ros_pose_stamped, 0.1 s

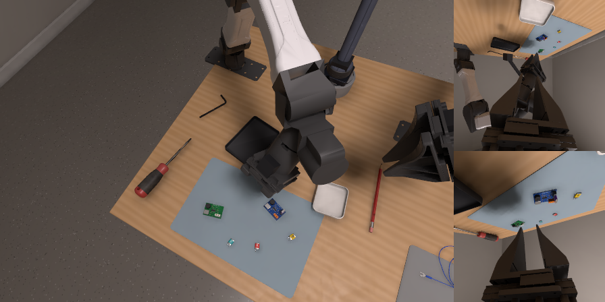R 396 -5 75, 57 -20 -80, 30 95 -2, 26. L 290 173 187, 34 -73 -59, 94 31 16, 26. Camera 569 61 625, -33 -30 -89, -54 84 -9
right_pose: {position: {x: 0.3961, y: -0.0052, z: 0.0753}, orientation: {x: 0.141, y: 0.937, z: -0.057, w: 0.315}}
right_gripper: {position: 0.0262}
left_pose: {position: {x: 0.2895, y: 0.1730, z: 0.1872}, orientation: {x: 0.553, y: 0.701, z: -0.204, w: 0.403}}
left_gripper: {position: 0.0261}

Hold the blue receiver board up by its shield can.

right_pose: {position: {x: 0.3987, y: 0.0039, z: 0.0712}, orientation: {x: 0.141, y: 0.938, z: -0.062, w: 0.310}}
left_pose: {position: {x: 0.2913, y: 0.1737, z: 0.1849}, orientation: {x: 0.569, y: 0.678, z: -0.210, w: 0.414}}
